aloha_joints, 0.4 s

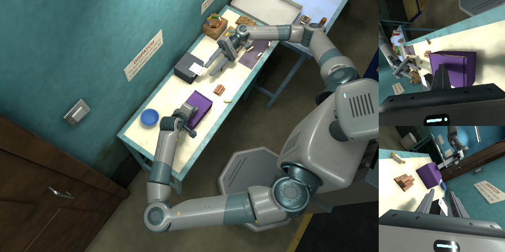R joints 39 56 -52 93 -34 52 -145, 599 -190 951, 15 98 -16, 58 5 81, 48. L joints 71 43 -81 111 -82 51 -123, 545 28 938, -3 -71 -70, 3 70 -71, 0. Torso joints 716. Base. Camera 312 482 2083, 17 -30 -94, -84 -54 2
[1.235, 0.754, -1.418, 1.943, -1.426, 0.885, -2.154, 0.00, 0.689, 0.972, -0.911, 1.621, -0.591, 0.907, -2.533, 0.38, 0.716, 0.000, 0.000, 0.000]

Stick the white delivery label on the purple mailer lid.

[1.294, 0.754, -1.367, 1.872, -1.322, 0.969, -2.214, 0.00, 0.704, 0.941, -0.898, 1.456, -0.507, 1.022, -2.578, 0.38, 0.716, 0.000, 0.000, 0.000]
